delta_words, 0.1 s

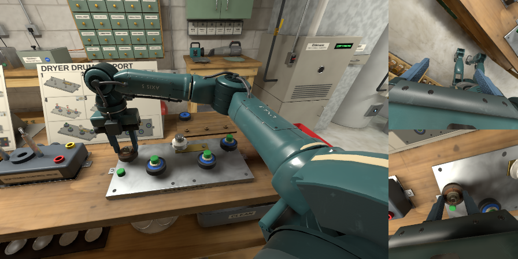R -209 311 358, 0 100 -1, 99 0 16, 44. L -385 79 -25, 0 100 -1, 80 1 60, 110. Base. Head -37 34. Camera 382, 0 56 83, 100 0 0

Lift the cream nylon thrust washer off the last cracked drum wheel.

R right 0 tipaway 0 close 39 L right 0 B500500500 E500500
